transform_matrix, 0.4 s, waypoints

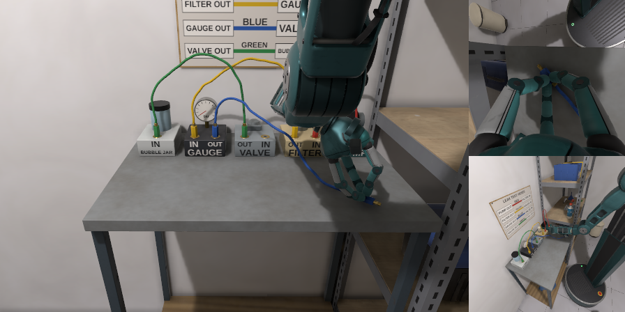R 183 -316 31, -48 -14 -86, 83 24 -50, 4, tips 0 -4 150, 11 7 153, -11 7 152. Base. Camera -38 253 384, 66 -61 -45, -68 -73 0
matrix: -0.281 0.829 -0.483 0.183 0.960 0.244 -0.138 -0.316 0.003 -0.503 -0.864 0.031; gripper: 0.004; thumb: 0.000 -0.004 0.150; index: 0.011 0.007 0.153; middle: -0.011 0.007 0.152
base: 0.000 0.000 0.000

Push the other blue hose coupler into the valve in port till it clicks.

matrix: -0.281 0.829 -0.484 0.183 0.960 0.244 -0.138 -0.316 0.004 -0.504 -0.864 0.041; gripper: 0.000; thumb: 0.000 0.001 0.147; index: -0.004 -0.002 0.143; middle: 0.003 -0.002 0.144
